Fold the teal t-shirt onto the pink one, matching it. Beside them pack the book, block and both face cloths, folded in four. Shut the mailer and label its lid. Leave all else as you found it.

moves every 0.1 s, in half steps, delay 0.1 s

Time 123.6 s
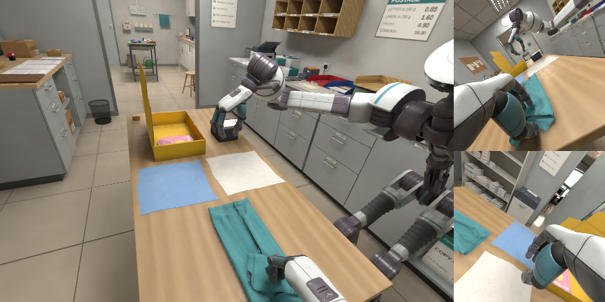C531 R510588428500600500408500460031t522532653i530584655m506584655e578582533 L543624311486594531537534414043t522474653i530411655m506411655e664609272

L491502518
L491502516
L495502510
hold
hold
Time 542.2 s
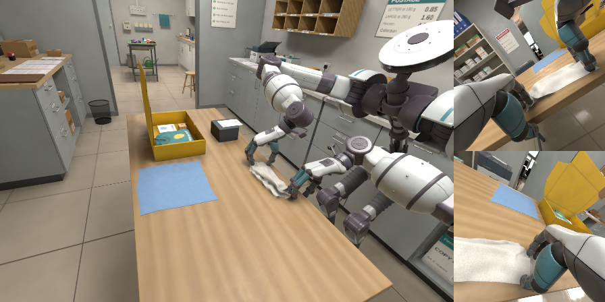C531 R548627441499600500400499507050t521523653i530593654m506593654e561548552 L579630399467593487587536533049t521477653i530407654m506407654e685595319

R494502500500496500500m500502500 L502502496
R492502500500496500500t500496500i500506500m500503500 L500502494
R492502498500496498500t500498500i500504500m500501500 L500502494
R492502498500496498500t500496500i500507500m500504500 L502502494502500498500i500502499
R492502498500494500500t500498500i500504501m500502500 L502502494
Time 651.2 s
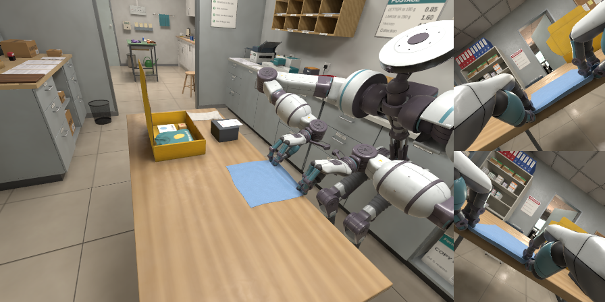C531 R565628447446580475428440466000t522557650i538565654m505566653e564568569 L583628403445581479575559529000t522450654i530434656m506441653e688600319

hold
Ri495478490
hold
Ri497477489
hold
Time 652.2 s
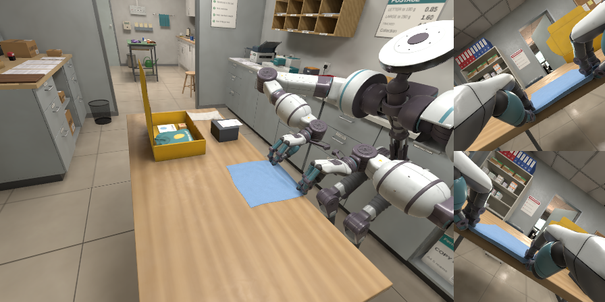C531 R565628447446580475427440466000t521557650i533568655m505566653e564568569 L583627403445581479575559529000t522450654i530434656m506441653e687600319

L496508496496500508500t500500499i502499499m500492502
L496508496496500508500t500498499i504503499m500495503
L494506496498500508500t499501499i502500498m500492502
L494504496497500510500t499500499i501501498
L494504496495498510500t499503499i500497498m500495500
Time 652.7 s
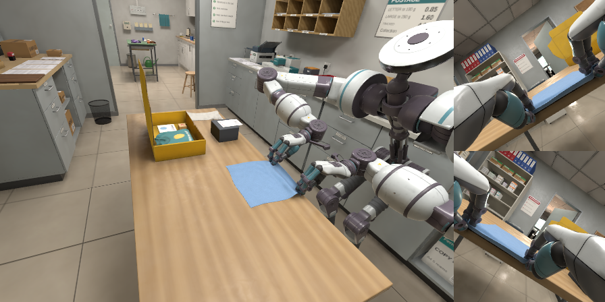C531 R565628447446580475427440466000t521557650i533568655m506566653e565568569 L582628403439576477571565527000t522453654i531433655m506432655e689603320

L492506496t499501499i500498500m500499500
L490504495500500498500t499504499i499495501m500497500
L488504493502500492500t499503499
L488504493505500488500t499507500i499494501m500494500e492482496
L490504495507500486500t500504500i500497500m500497500
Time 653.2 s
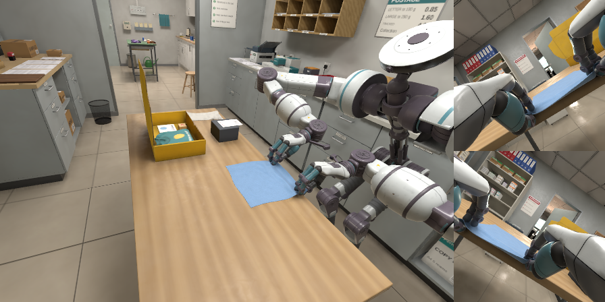C531 R565628447446580475427440466000t521557650i533568655m506566653e565568569 L581629402440576476571564528011t521459652i530428654m506427655e689604320

L492504498507500484500t500506500i500495500m500495500
L494502498507500482500t500503500i500497500m500497500
L496502500507500482500t500504500i500496500m500496500
L498502500507500484500t501499500i500499500m500499500
L500504500502500496500i500502500m500501500
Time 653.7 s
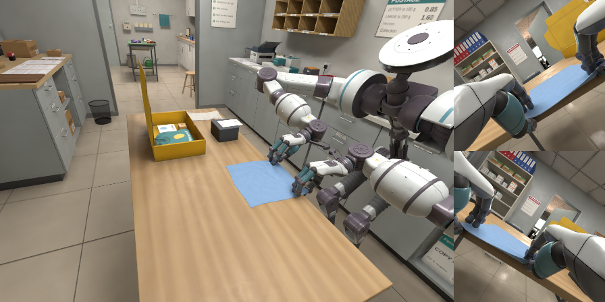C531 R565628447446580475427440466000t521557650i533568655m506566653e565568569 L580630402452586481580551531025t521466653i530421655m506421654e686599320

L502506500498500506500t501490498i500507498m500505499
L506508502495500512500t502479494i500514495m500509497e508508498
L508508502495500512500t503469489i499521492m500512495
L506508502495500512500t503478493i499514495m500509497
L504508500495500510500t502487496i500508498m500504500
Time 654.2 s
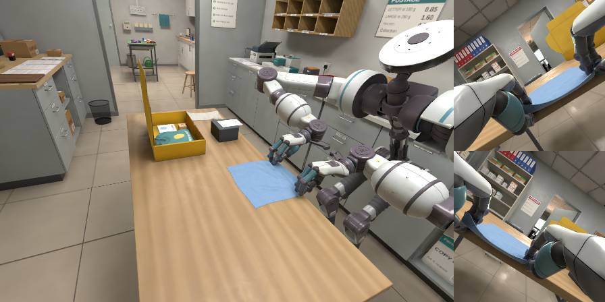C531 R565628447446580475427440466000t521557650i533568655m506566653e565568569 L582629403446582479576557530000t522451649i529432652m506429651e687600320

Lt501493498i501506499m500501501
L500506500500500498500t501497499i501505499
L500502500502500494500t500500501i500503500m500500501
L500500500502500494500t499505502i500500501m500499501
L502500500t499504502m500500501
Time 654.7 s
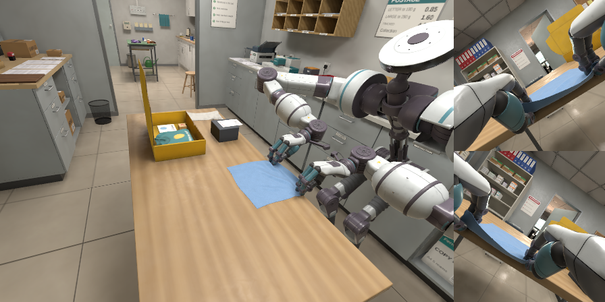C531 R565628447446580475427440466000t521557650i533568655m506566653e565568569 L582629403445581478575559529001t523451650i530431653m506429653e688601320

L504498502500500502500t500501501i500502500m500501501
L504496502500500504500t500498500i500503499m500502500
L504496500498500504500t500496499i500504499m500503499
Lt500495499i500503499
Lt500495498i500503499m500502499
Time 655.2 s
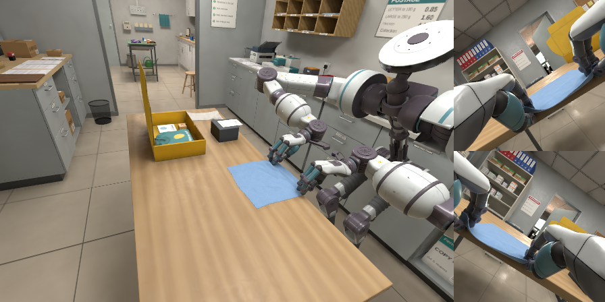C531 R565628447446580475427440466000t521557650i533568655m506566653e565568569 L583628403444580478575560529001t522453652i530433653m506430654e688601320

Lt501494499i500504499m500502500
Lt501494498i500505499
Lt501493498i499506498m500502500
Lt501492497i499507497m500503499
Lt501491497i499508497
Lt502490497
Li500509497
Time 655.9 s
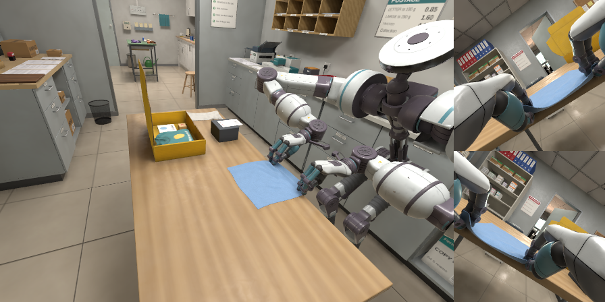C531 R565628447446580475427440466000t521557650i533568655m506566653e565568569 L583628403444580478575560529000t521450651i530433654m506434653e688602320

Lt502489496i500510496m501502499
Lt502487496i500511496m501503499
Lt502486495
R498498500500500498500 L498498500502500498500i499512496m500503499
R496492498505500490500 L496492500505500490500t502484494i499513495m500504498
R494486496507500484500 L492486498507500482500i499514494
R492480496507500482500 L490480495507500480500t502482493i499515494m500505498e482466495
R490476495507500482500 L490478495507500482500t502481493e482464495
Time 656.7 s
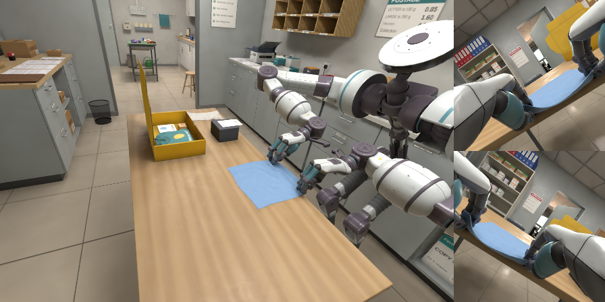C531 R564627447451584477424446464000t521557650i533568655m506566653e565564570 L583627403450584480578554530000t522449652i530434654m506436653e686599319

R490470495507498484500 L490472497507500484500t503481492i499516493
R490464495507500486500 L488468495507500486500t503479492i500517493m501505498
R488460495507500488500 L486460495505500488500t503478491i500518493m501506498
R484456493505500488500 L484458493505500488500i499518492m500506497
R482454495505500488500 L484456493505500490500t503475490i498519492m500507497e484464499
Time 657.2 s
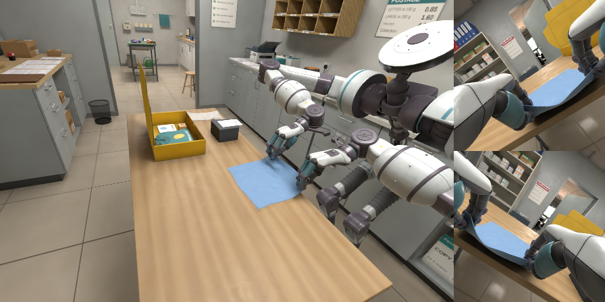C531 R562619445463591483417459461000t521557650i533568655m506566653e566555572 L580619402462591485585541533000t522449652i531434654m506436653e682591319

R484454493505500490500 L484458493505500490500t504475489
R484452493504500492500 L482456493503500490500t505474489i501521491m501507497
R482450491502500492500e508470504 L482454493502500492500t506473488i502522490m501508496
R480450491502500494500e506476504 L480452491502500494500t504471487e484470501
R480450491502500494500e506474500 L480452491502500494500i496521490m500509495e486466503
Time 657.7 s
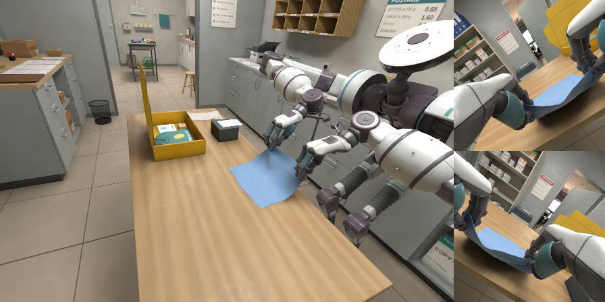C531 R557606444471595486414468460000t521558650i533568655m506566653e568545573 L576608400470595488588532534000t522449652i532436654m506437653e677583319

R480448491502500494500e506468498 L480448491502500494500t505471486i499523489e486466503
R480450493504500494500e506472498 L482456491502500494500t505470486m501509495e484474505
R482450493504500494500e506474498 L482454491502500494500t505469485i498524488e484474505
R484452493502500494500 L482454493504500494500t506468485i499525488m502509495e484474505
R486456493502500494500 L486456495502500496500t506468484m501510495
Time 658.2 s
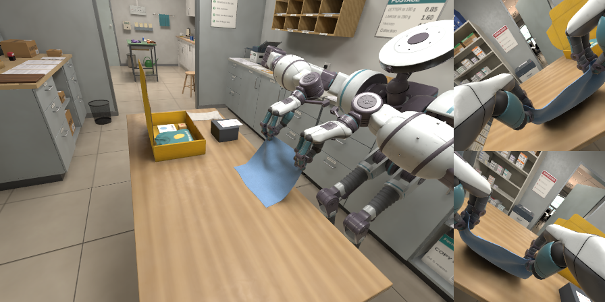C531 R552593442477597489413474459000t521558650i533568655m506566653e570537573 L571595398476597490590526535000t520448652i530435655m506437653e673575319

R486456495 L488458495502500496500t505467484i498525488
R488456495500500498500 L488458495
R488458495500500496500 L488458493500500496500
R490460493502500496500 L490458495500500496500i499526487m501511494
R490460495502500496500e502486492 L490460497e488474507
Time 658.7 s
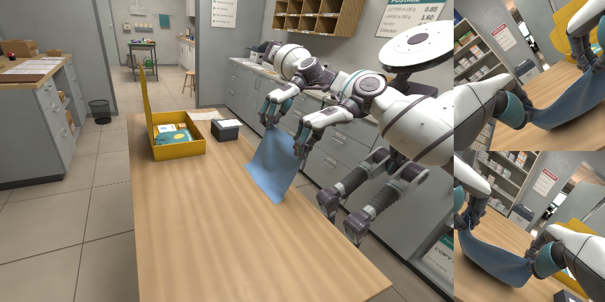C531 R549581440481598491412478458000t521558650i533568655m506566653e571531572 L568583396480598492591521535000t520448652i530435655m505437653e669569321

R490462495 L490462495502500498500e490476505
R490462497502500498500 L490462495502500496500e490476505
R492464498502500496500 L492464498502500496500
R494468498 L494466498
R498482498 L498482500500500498500
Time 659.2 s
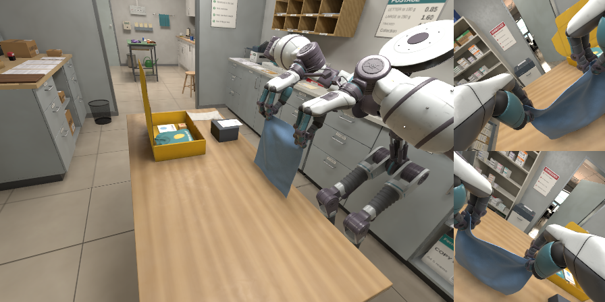C531 R546571439484598492411482458000t521558650i533568655m506566653e572527571 L565573395483598494592518535000t520448652i529435655m504438653e666563322

hold
hold
hold
hold
hold
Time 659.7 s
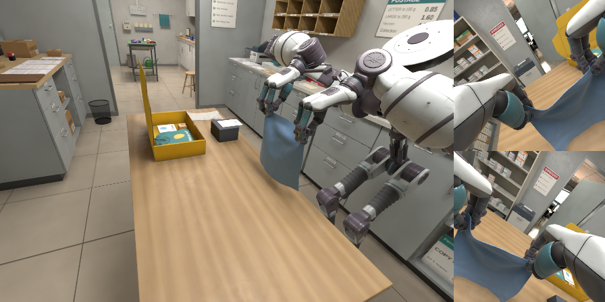C531 R546568439484598492411482458000t521558650i533568655m506566653e572525570 L565571395484598494592517535000t520448652i529435655m504438653e665562323

hold
hold
hold
hold
hold
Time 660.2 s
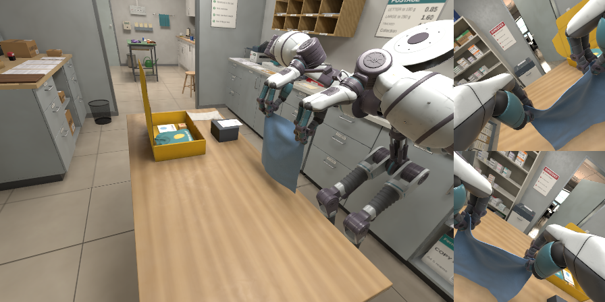C531 R546568439484598492411482458000t521558650i533568655m506566653e573525570 L565571395484598494592517535000t520448652i529435655m504438653e665562323

hold
R498506500502500496500 L498506498500500498500
R494512498502500494500 L494512498502500496500
R490516495502500494500 L492516496502500494500
R490516495502500494500 L490516495502500494500
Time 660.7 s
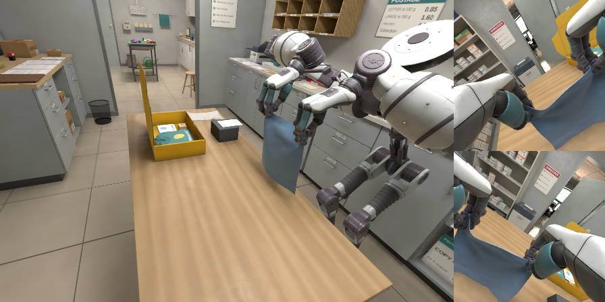C531 R546569439486599493411484458000t521558650i533568655m506566653e572526570 L565571395485599494592516535000t520448652i529435655m504438653e665562323

R490514495502500494500 L488516495502500494500
R488514495502500496500 L486516495502500494500
R484518493502500496500 L484516493502500496500
R482520491502500496500e491514489 L482518493502500496500
R478520491 L478518491
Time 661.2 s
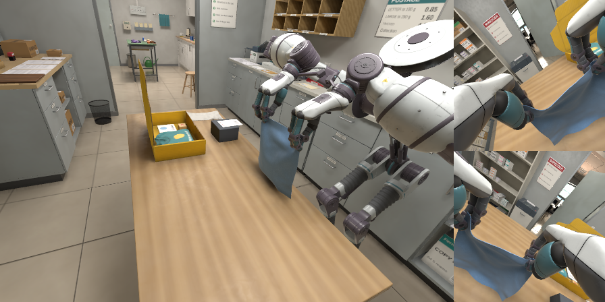C531 R543573438490599495410489458000t521558650i533568655m506566653e571527568 L562576394490599496593510536000t520448652i529435655m504438653e663564324

R475520491502500498500 L475520491500500498500
R473518490502500498500 L475520489500500498500
R475520489500500498500 L475520487500500498500
R475522487 L475522489e496506502
R475522489 L475524489e496508502
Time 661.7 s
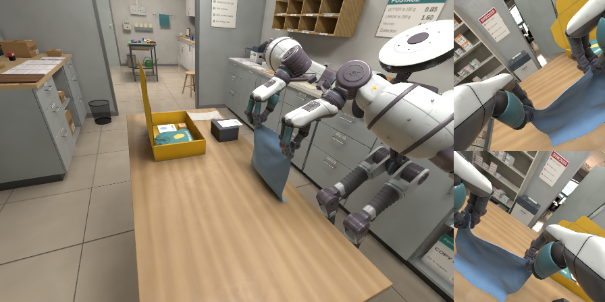C531 R537579435493600497410493458000t521558650i533568655m506566653e569529564 L556581391493600497593508536000t520448652i529435655m504438653e661567325

R475524491498500502500 L477524489500500502500e498510502
R475524491498500504500 L477524489500500504500
R477524489 L475522491498500504500
R477526489500500504500e491522489 L475526491498500504500
R475526489e492518494 L475528489
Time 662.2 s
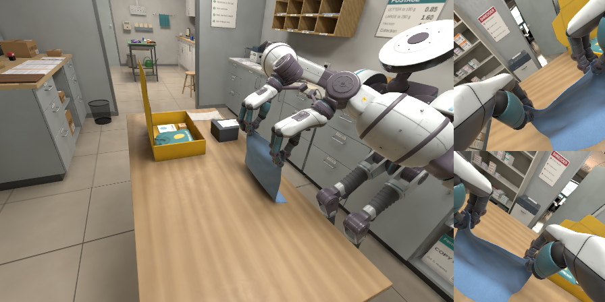C531 R529586432492600496410491458000t521558650i533568655m506566653e567533561 L548588388492600497593509536000t520448652i529435655m504438653e660570325

R473528488498500502500e492518492 L475528489500500502500
R473526488498500502500 L473526488500500504500
R473526488498500504500 L473528488
R473528488 L475530489498500504500
R473530488498500504500 L473528486
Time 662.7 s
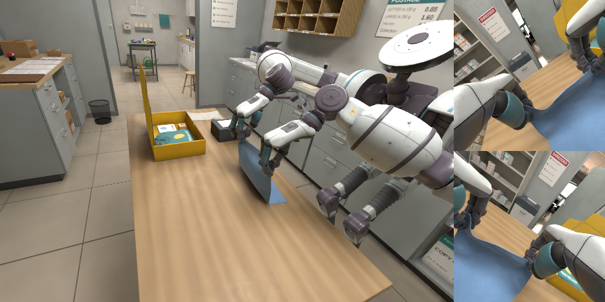C531 R522593429490599495410489458000t521558650i533568655m506566653e565537558 L541596385490599496593511536000t520448652i529435655m504438653e659574326

R473530488 L473530486500500504500
R475528489 L475530489e498510502
R484518493 L484520493
hold
hold
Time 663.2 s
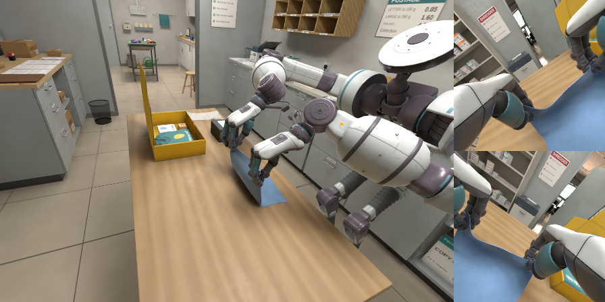C531 R515601426488599495410487458000t521558650i533568655m506566653e563541555 L534603382488599495592513536000t520448652i529435655m504438653e657577327

R502498500500500502500
R500500500
hold
hold
hold
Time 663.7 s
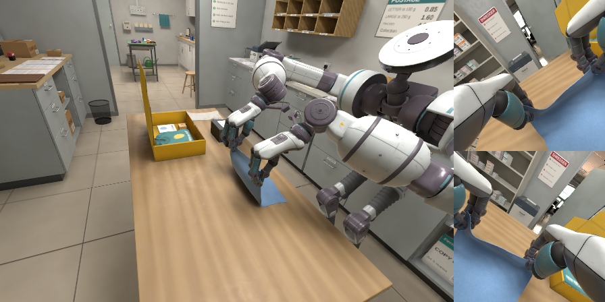C531 R515600426487599494410486458000t521558650i533568655m506566653e563541555 L534603382487599495592513536000t520448652i529435655m504438653e658577327

hold
hold
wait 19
R492508496498500504500 L486510493498500504500
R484518491496500506500 L475520489496500508500
R486522493496500508500 L476524491496500508500
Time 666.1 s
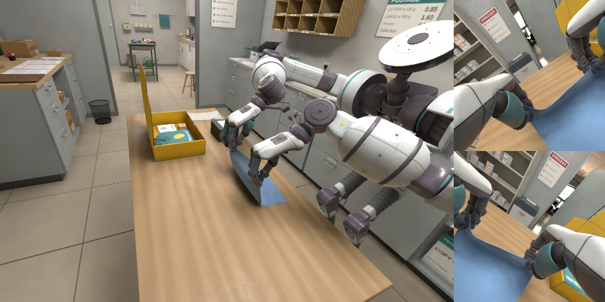C531 R515601426486599494411485458000t521558650i533568655m506566653e563541555 L533603382486599495592515536000t520448652i529435655m504438653e657578327

R494518498495500510500 L486518495497500510500
R508512504495500512500 L504512500495500512500
R520508509493500514500e501520518 L518506507495500514500
R533506512493500514500e502522528 L529504512495500516500
R539506516493500514500 L535506514493500516500
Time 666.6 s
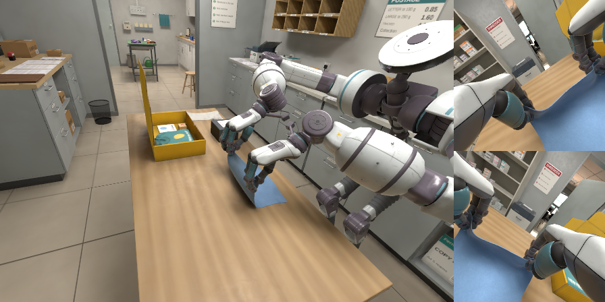C531 R514605425477597489413474459000t521558650i533568655m506566653e563545557 L531607381477597491590525535000t520448652i529435655m504438653e660582327

R541508518493500514500 L537508516493500514500
R541510518493500514500 L537506516495500514500e529510488
R535512516495500510500 L533510514495500512500
R529514512496500508500 L527512512495500510500
R527516512496500508500 L523516511498500508500
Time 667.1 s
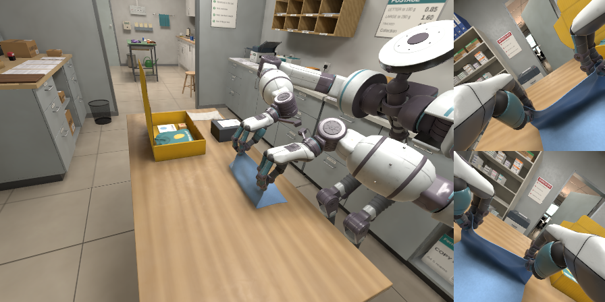C531 R525607430465592484417461461000t521558650i533568655m506566653e564549564 L540609385464592486586539533000t520448652i529435655m504438653e668586323

R527520512498500508500 L523518511498500508500
R525520511498500508500 L524518509496498508500
R525522509496500508500 L524518507496498508500
R521522511496500508500 L522518509498500508500
R522522509498500508500 L520518509498500508500e516510495
